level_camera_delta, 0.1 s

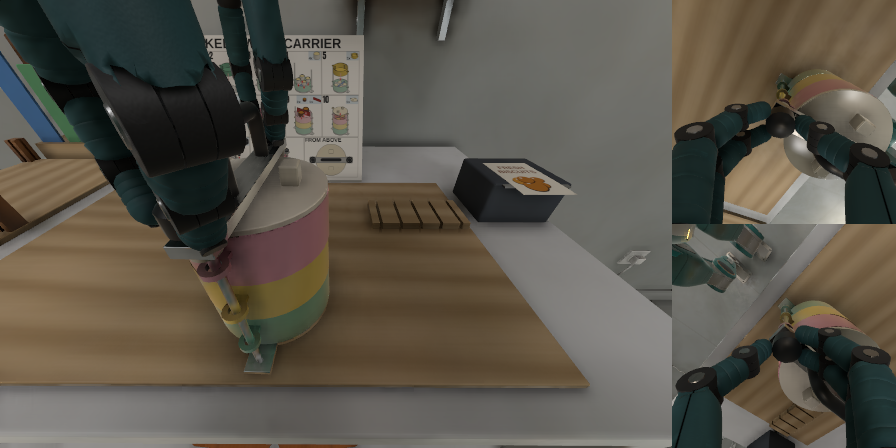R -68 51 85, 0 100 0, -71 0 70, 20, tips 0 -19 145, 12 18 147, -12 19 147. L -63 51 229, 0 100 0, 43 0 -90, 19, tips 0 18 146, 12 -19 146, -12 -18 147. Base. Head 0 37. Camera 234, 0 60 80, 100 0 0

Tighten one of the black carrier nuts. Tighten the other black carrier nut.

R501500501500470500502t500499500i500501500m500501500 L501500501500469500505t500501500i500498500m500498500 B500500500
